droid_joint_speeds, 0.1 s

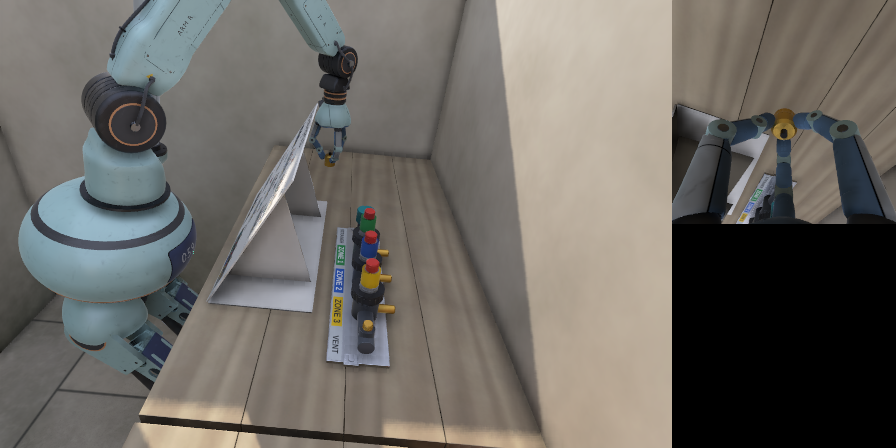R joints -41 25 105 -9 44 53, 347 316 99, 0 0 -100, 99 -12 0, 24, tips 0 -20 146, 17 10 145, -17 9 145. Torso joints 234. Base. Camera 370 -713 521, 1 85 -53, 100 4 8

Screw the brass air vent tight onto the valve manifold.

[0.49, -0.19, 0.02, 0.21, 0.11, -1.54, 0.94, 0.000, 0.000, 0.000, 0.000, 0.000, 0.000, 0.000, 0.000, 0.000, 0.000, 0.000, 0.000, 0.00]
